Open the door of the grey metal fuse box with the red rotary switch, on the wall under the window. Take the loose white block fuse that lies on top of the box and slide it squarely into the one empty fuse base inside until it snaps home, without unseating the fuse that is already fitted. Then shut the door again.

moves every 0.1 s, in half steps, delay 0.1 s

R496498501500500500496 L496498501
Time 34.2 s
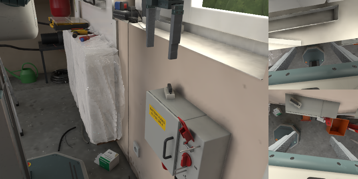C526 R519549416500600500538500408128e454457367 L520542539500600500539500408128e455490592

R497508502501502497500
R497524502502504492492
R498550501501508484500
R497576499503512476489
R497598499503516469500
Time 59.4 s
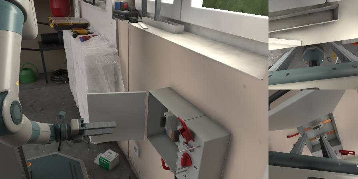C526 R477640447594513530527418450045e416573365 L520542539500600500539500408128e455491591

R407498489530524526495
R408498491530524526500
R411498494532524524495
R414498499532526524500
R419498505532524524497e451510510
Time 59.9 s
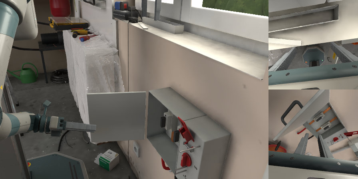C526 R458640445595526517530437428035e404574364 L520542539500600500539500408128e455491591

R424498516532524524500e454514515
R432500528532524524500
R441500541532526524500
R450498554532526524500
R461498566530524523500
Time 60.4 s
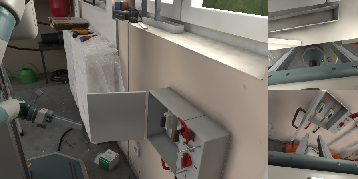C526 R443641450591540507524462411032e393578367 L520542539500600500539500408128e455491591

R469498575530524523500
R479498583533524523500e466552563
R489498586533524523500e474554567
R498498582529520521500e482550566
R504498573526518516500e486542561
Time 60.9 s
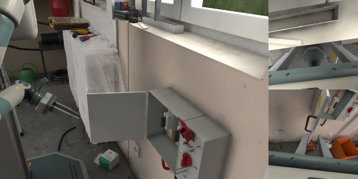C526 R439640466584554503511487401032e384588379 L520542539500600500539500408128e455491591

R506498554521514512500
R507498539514510510500
hold
R501498509
hold
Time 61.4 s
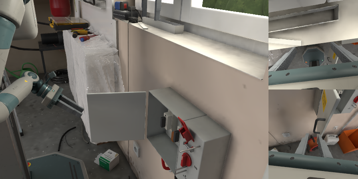C526 R440640475579561502504499400032e382594389 L520542539500600500539500408128e455491591

R498498501502500499500
hold
hold
R501498502500500500496
R523504498
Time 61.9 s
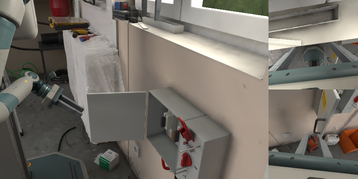C526 R440640475579561503503500400032e382594389 L520542539500600500539500408128e455491591

R550510495
R569516494498500501500
R573516496e559508498
R566514500
R556510503501500502497
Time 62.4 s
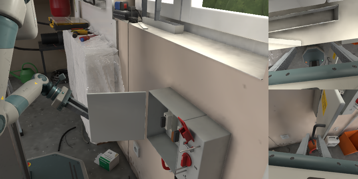C526 R452643475579561502503500400028e389595389 L521542539500600500539500408128e455491591

R536506502
hold
hold
R498498501499500498475
hold
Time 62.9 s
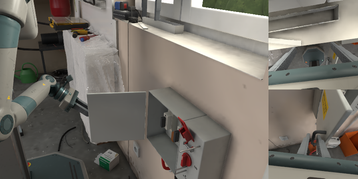C526 R458644475579562503503500400025e394596389 L520542539500600500539500408128e455491591

hold
hold
R498498497497500499500
R498498480
R500498454497498499500
R505498423e520450430
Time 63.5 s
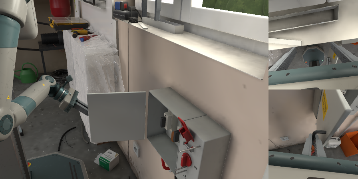C526 R458644474578562504504501400010e394595388 L520542539500600500539500408128e455491591

R513498399e530432411
R523498382496498498500e540416404
R534498377e549406405
R546498378e559402413
R557498382496500498500
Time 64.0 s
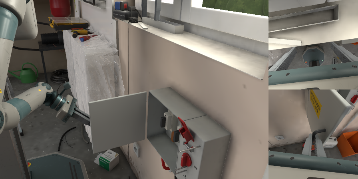C526 R461644454578562506506502400010e401579368 L520542539500600500539500408128e455491591

R569498386496498498500
R578498392
R590498401
R598498410496500498500e570424471
R606498421496498498500e570434481
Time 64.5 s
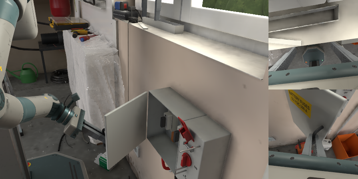C526 R476644430578562508508501400010e416557354 L520542539500600500539500408128e455491591

R613498431e564446490
R619498444e554462497
R625496455498500497500
R622496469
R617496479498498497500
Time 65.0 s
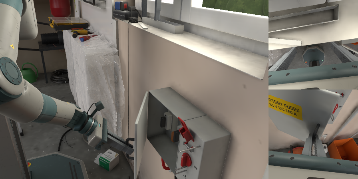C526 R501645416578562508510501401010e429544351 L520542539500600500539500408128e455491591

R598496490
R579496498499500498500
R557496502
R541496503
R531496503
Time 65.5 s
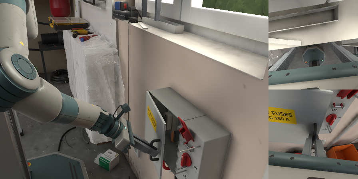C526 R521645413578562509512500401010e435546354 L521542539500600500539500408128e455491591

R527496503
R527496503499500498500
R528496505
R528496505
R523496506499500498520
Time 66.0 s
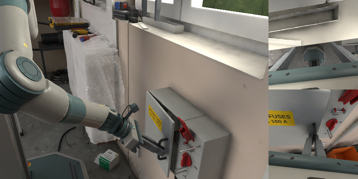C526 R529645414578562510513500401010e437548355 L520542539500600500539500408128e455491591

R515496504
hold
hold
R497494502
R480482499e503482493
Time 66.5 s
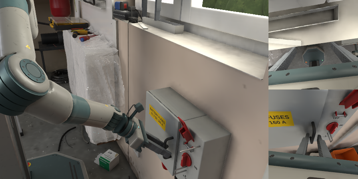C526 R532644415578562510513500401030e438549356 L521542539500600500539500408128e455491591

R461468496500500500512e500460483
R434448492e498434472
R418436491502500499519e498420470
R414430492
R418436494500500500506
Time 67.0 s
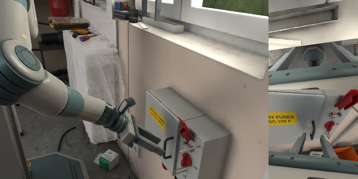C526 R523637414578562510512500401054e438539352 L521542539500600500539500408128e455491591

R433446495500500500500
R451460495
R472476498
R484488499
hold
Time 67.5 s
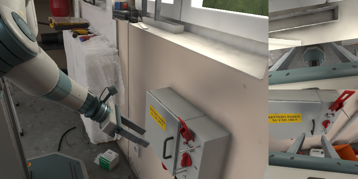C526 R511627412578562510512500401060e440525349 L520542539500600500539500408128e455491591

hold
hold
hold
hold
hold
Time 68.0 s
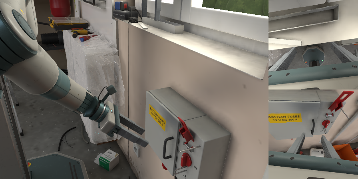C526 R510627412578562510512500401060e440524349 L520542539500600500539500408128e455491591

hold
hold
hold
hold
hold
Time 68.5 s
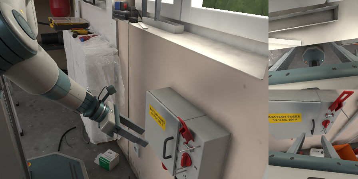C526 R510627412578562510512500401060e440524349 L521542539500600500539500408128e455491591

done
